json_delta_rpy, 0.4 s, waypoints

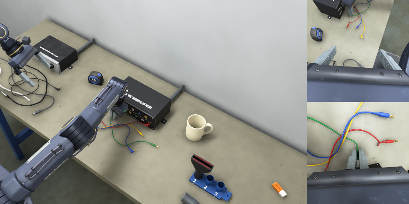R 643 -188 18, 1 16 -99, 5 99 16, 6. L 503 78 236, 17 -59 -79, -96 -28 0, 110. Camera -53 -854 1233, 55 36 -76, 58 -82 3

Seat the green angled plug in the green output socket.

{"right": {"position": {"x": -0.2, "y": -21.0, "z": 23.5}, "rotation": {"roll": -8.8, "pitch": -2.7, "yaw": -26.1}, "grip": 0.00}, "left": {"position": {"x": -0.6, "y": -0.4, "z": 0.5}}}
